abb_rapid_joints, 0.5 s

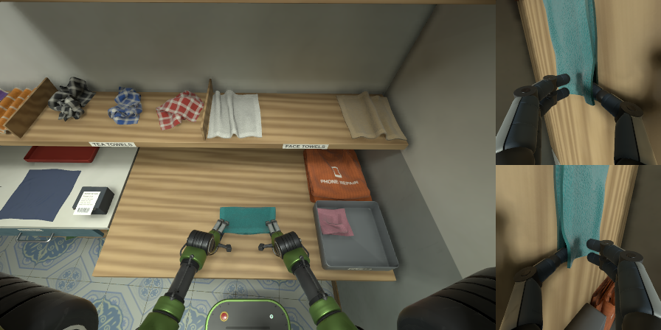R joints -20 -14 85 -1 -60 5, 453 -100 36, 76 20 -62, 60 16 78, 25, tips 0 -22 145, 12 20 146, -12 20 146. L joints -14 -14 85 2 -60 -10, 455 106 36, 72 -31 -62, -57 24 -78, 25, tips 0 22 145, 12 -21 147, -12 -21 146. Torso joints 806. Base. Head 0 54. Camera 105 0 1002, 58 0 -81, 0 -100 0
T_ROB_R: MoveAbsJ [-19.7,-13.7,85.2,-1.3,-59.9,5.2], vmax, fine, tool0;
T_ROB_R: g_MoveTo 25.0;
T_ROB_R: Set_thumb [0.0,-21.8,145.2];
T_ROB_R: Set_index [11.5,20.4,146.3];
T_ROB_R: Set_middle [-11.5,20.2,146.4];
T_ROB_L: MoveAbsJ [-14.0,-13.6,85.1,2.3,-60.1,-10.0], vmax, fine, tool0;
T_ROB_L: g_MoveTo 25.3;
T_ROB_L: Set_thumb [0.0,21.8,145.1];
T_ROB_L: Set_index [11.5,-20.6,146.5];
T_ROB_L: Set_middle [-11.5,-20.6,146.2];
Set_torso [806.0];
Set_base [0.0,0.0,0.0];
Set_head [0.0,54.5];

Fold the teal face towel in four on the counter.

T_ROB_R: MoveAbsJ [-21.9,-17.4,88.4,-1.8,-59.4,7.6], vmax, fine, tool0;
T_ROB_R: g_MoveTo 24.7;
T_ROB_R: Set_thumb [0.0,-21.6,145.1];
T_ROB_R: Set_index [11.5,21.2,146.1];
T_ROB_R: Set_middle [-11.5,19.8,146.3];
T_ROB_L: MoveAbsJ [-15.6,-17.5,88.5,2.0,-59.5,-8.3], vmax, fine, tool0;
T_ROB_L: g_MoveTo 24.6;
T_ROB_L: Set_thumb [0.0,21.8,145.0];
T_ROB_L: Set_index [11.5,-19.7,146.6];
T_ROB_L: Set_middle [-11.5,-20.5,146.1];
Set_base [0.1,-0.1,0.0];
